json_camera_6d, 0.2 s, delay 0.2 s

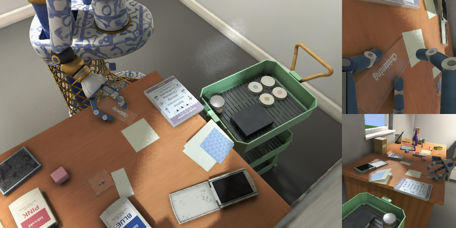R -183 -19 971, 68 69 24, -22 50 -84, 66, tips 0 -41 147, 35 20 146, -36 20 147. Camera 819, 0 -57 -82
{"arm": {"position": [-0.183, -0.019, 0.971], "rotation": [0.699, -0.518, -0.494, -0.217, 0.504, -0.836], "gripper": 0.066, "thumb": [0.000, -0.041, 0.147], "index": [0.035, 0.020, 0.146], "middle": [-0.036, 0.020, 0.147]}}

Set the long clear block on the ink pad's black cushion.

{"arm": {"position": [-0.183, -0.019, 0.971], "rotation": [0.699, -0.517, -0.494, -0.218, 0.504, -0.836], "gripper": 0.031, "thumb": [0.000, -0.027, 0.143], "index": [0.018, 0.010, 0.142], "middle": [-0.019, 0.011, 0.142]}}
